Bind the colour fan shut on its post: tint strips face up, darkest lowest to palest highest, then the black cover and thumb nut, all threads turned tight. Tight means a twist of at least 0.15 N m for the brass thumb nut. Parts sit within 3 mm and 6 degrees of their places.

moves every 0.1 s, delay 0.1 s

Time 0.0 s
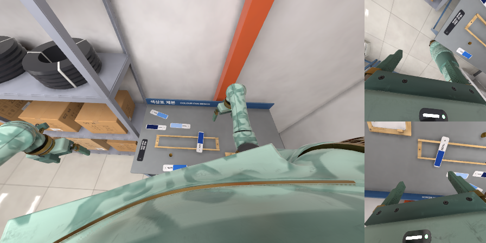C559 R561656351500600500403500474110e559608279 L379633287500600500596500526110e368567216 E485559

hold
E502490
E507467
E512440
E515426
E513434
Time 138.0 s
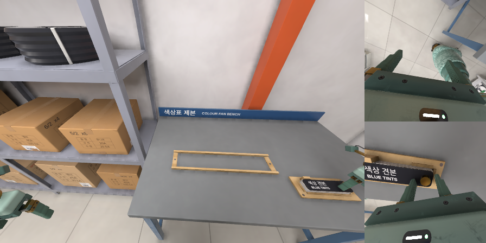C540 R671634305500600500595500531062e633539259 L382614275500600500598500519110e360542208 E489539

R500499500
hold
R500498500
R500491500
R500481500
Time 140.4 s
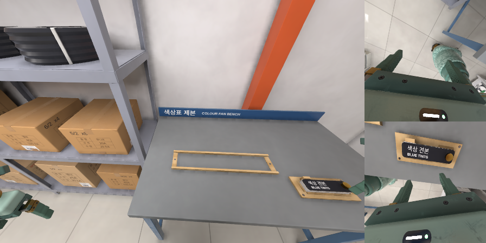C540 R652610294500600500595500531069e624503252 L382614275500600500598500519110e360542208 E489539

done
